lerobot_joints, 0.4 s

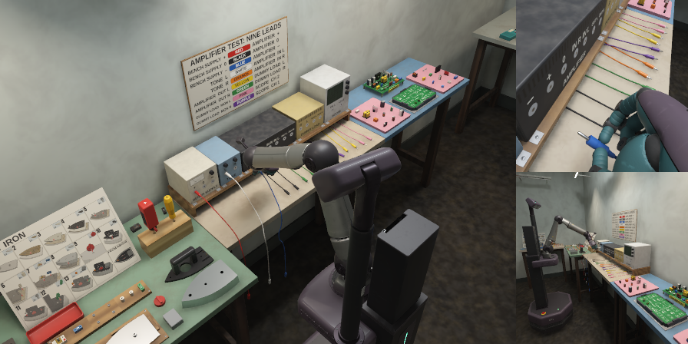R joints 5 26 5 93 -49 49 127, 619 -109 913, 40 6 -91, 1 -100 -7, 0, tips 18 35 106, 19 55 108, 7 45 63, -10 43 57, -22 41 51. Torso joints 546. Base. Camera -466 764 2113, 59 -47 -65, -66 -75 -6
{"j1.pos": 4.6, "j2.pos": 26.3, "j3.pos": 4.6, "j4.pos": 93.0, "j5.pos": -49.3, "j6.pos": 49.2, "j7.pos": 127.1, "grip.pos": 0, "thumb_x.pos": 17.9, "thumb_y.pos": 34.8, "thumb_z.pos": 106.5, "index_x.pos": 18.8, "index_y.pos": 55.3, "index_z.pos": 108.0, "middle_x.pos": 6.7, "middle_y.pos": 44.7, "middle_z.pos": 63.5, "ring_x.pos": -9.8, "ring_y.pos": 42.8, "ring_z.pos": 56.6, "little_x.pos": -22.0, "little_y.pos": 41.4, "little_z.pos": 51.4, "t1.pos": 546.3, "forward.pos": 0.0, "left.pos": 0.0, "turn_left.pos": 0.0}

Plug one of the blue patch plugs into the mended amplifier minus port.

{"j1.pos": 5.4, "j2.pos": 28.7, "j3.pos": 4.0, "j4.pos": 90.8, "j5.pos": -49.4, "j6.pos": 48.0, "j7.pos": 126.8, "grip.pos": 0, "thumb_x.pos": 17.9, "thumb_y.pos": 37.9, "thumb_z.pos": 105.6, "index_x.pos": 19.4, "index_y.pos": 51.7, "index_z.pos": 106.0, "middle_x.pos": 6.7, "middle_y.pos": 44.7, "middle_z.pos": 65.6, "ring_x.pos": -9.8, "ring_y.pos": 41.7, "ring_z.pos": 58.5, "little_x.pos": -20.9, "little_y.pos": 40.7, "little_z.pos": 53.1, "t1.pos": 546.4, "forward.pos": 0.0, "left.pos": 0.0, "turn_left.pos": 0.0}
